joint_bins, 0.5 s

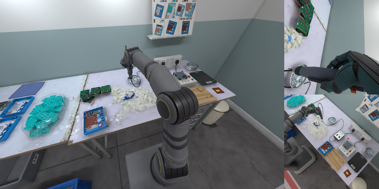R joints 9 12 19 80 -10 35 -44, 613 45 246, 46 -43 -77, 72 69 5, 30, tips 12 16 105, 20 59 105, 4 59 105. Torso joints 339. Base. Head -17 45. Camera 18 135 574, 67 -21 -71, -29 -96 0

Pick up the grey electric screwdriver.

136 207 141 38 139 130 79 48 128 128 128 128 128 128 128 128 128 128 128 128 128 128 128
